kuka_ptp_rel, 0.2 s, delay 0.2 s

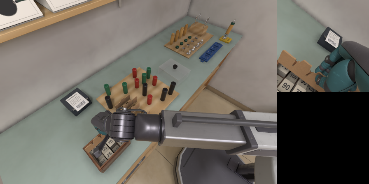R joints -39 92 173 -22 -61 44, 669 446 1006, 1 8 -100, 100 2 1, 0, tips 16 41 121, 24 54 121, 8 53 122, -8 26 71, -18 31 64. Torso joints 676. Base. Camera 438 480 1538, 39 -43 -81, -74 -67 0

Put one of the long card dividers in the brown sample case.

PTP_REL {A1 0.55, A2 -0.44, A3 -0.3, A4 1.49, A5 0.80, A6 -0.27}
GRIP(0.2)
